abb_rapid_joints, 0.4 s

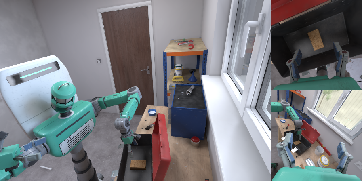R joints 151 87 78 123 -45 -45 157, 368 -307 544, 56 82 -12, 82 -53 24, 116. L joints 107 26 81 107 -91 -83 -83, 496 99 169, 25 3 -97, 27 -96 4, 90. Torso joints 344. Base. Camera 930 -483 950, -48 77 -43, 87 48 -11
T_ROB_R: MoveAbsJ [150.7,87.3,78.4,122.9,-44.5,-45.4,156.8], vmax, fine, tool0;
T_ROB_R: g_MoveTo 116.0;
T_ROB_L: MoveAbsJ [106.7,25.7,80.7,107.4,-90.9,-83.2,-82.9], vmax, fine, tool0;
T_ROB_L: g_MoveTo 90.0;
Set_torso [344.1];
Set_base [0.0,0.0,0.0];

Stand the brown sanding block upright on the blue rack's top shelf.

T_ROB_R: MoveAbsJ [150.7,87.4,78.3,123.0,-44.6,-45.3,156.8], vmax, fine, tool0;
T_ROB_L: MoveAbsJ [105.0,22.4,75.2,104.7,-98.1,-83.0,-73.9], vmax, fine, tool0;
Set_torso [345.2];
Set_base [0.0,0.1,0.0];
